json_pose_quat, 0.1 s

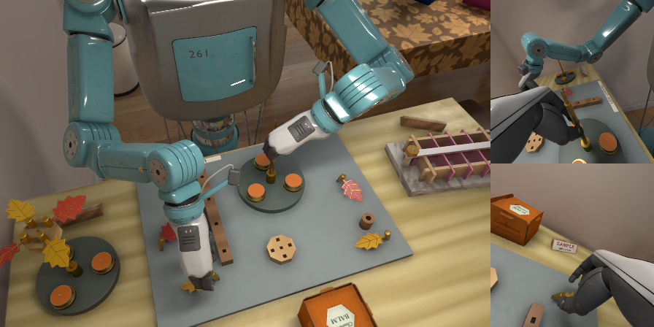R 608 -134 76, -3 15 -99, 96 -27 -7, 20, tips 15 23 124, 15 71 125, 6 44 75. L 422 50 138, -37 -12 -92, -32 95 1, 0, tips 15 -35 124, 16 -54 125, 7 -45 63. Base. Camera 874 -144 715, -60 17 -78, 29 96 -1
{"right": {"position": [0.608, -0.134, 0.076], "rotation": [0.069, -0.795, -0.602, -0.036], "gripper": 0.020, "thumb": [0.015, 0.023, 0.124], "index": [0.015, 0.071, 0.125], "middle": [0.006, 0.044, 0.075]}, "left": {"position": [0.422, 0.050, 0.138], "rotation": [0.199, 0.160, -0.966, 0.029], "gripper": 0.000, "thumb": [0.015, -0.035, 0.124], "index": [0.016, -0.054, 0.125], "middle": [0.007, -0.045, 0.063]}, "base": [0.000, 0.000, 0.000]}

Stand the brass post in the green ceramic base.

{"right": {"index": [0.015, 0.071, 0.126], "middle": [0.005, 0.044, 0.074]}, "left": {"position": [0.422, 0.050, 0.133], "thumb": [0.016, -0.045, 0.121], "index": [0.018, -0.044, 0.122], "middle": [0.007, -0.045, 0.062]}}
